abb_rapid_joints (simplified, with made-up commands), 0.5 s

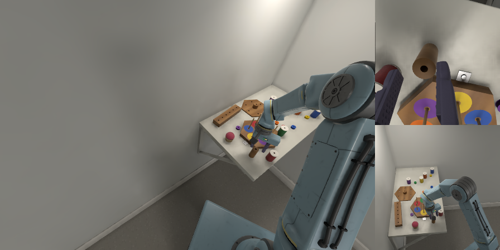R joints -6 32 6 111 -14 59 1, 475 97 81, -25 3 -97, 10 100 1, 41. Torso joints 522. Base. Camera 10 218 656, 59 28 -76, 43 -90 0
MoveAbsJ [-6.4,32.4,6.3,111.4,-13.9,58.5,0.6], v10, fine, tool0;
g_MoveTo 41.0;
Set_torso [521.8];
Set_base [0.0,0.0,0.0];

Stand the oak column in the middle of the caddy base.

MoveAbsJ [-6.1,34.2,6.1,112.2,-13.2,55.5,1.1], v40, fine, tool0;
